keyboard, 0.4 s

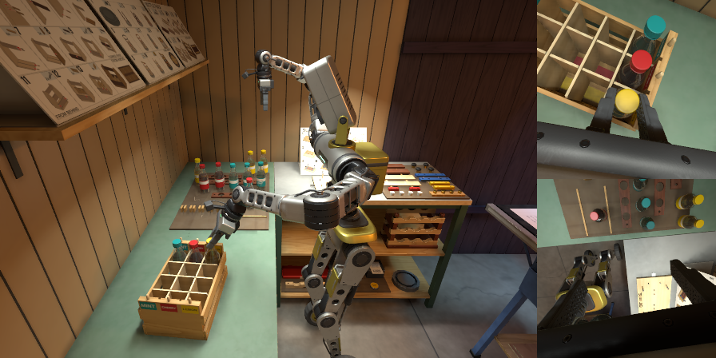R -22 317 1399, 0 100 0, -13 0 99, 110. L -196 641 797, -56 82 -5, -10 0 100, 28. Base. Camera 826, 0 45 89, 100 0 0

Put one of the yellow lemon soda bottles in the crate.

L> a1 f12 x28
